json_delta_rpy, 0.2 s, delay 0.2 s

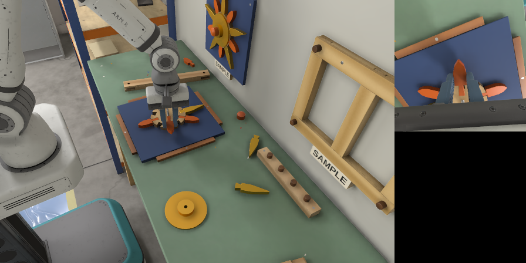R 442 -148 57, -1 -1 -100, -94 35 1, 21. Camera 192 -730 639, 36 61 -70, 86 -51 0

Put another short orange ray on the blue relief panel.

{"arm": {"position": {"x": -0.1, "y": 0.3, "z": -0.9}, "rotation": {"roll": 0.0, "pitch": 0.0, "yaw": -0.2}, "grip": 0.00}}
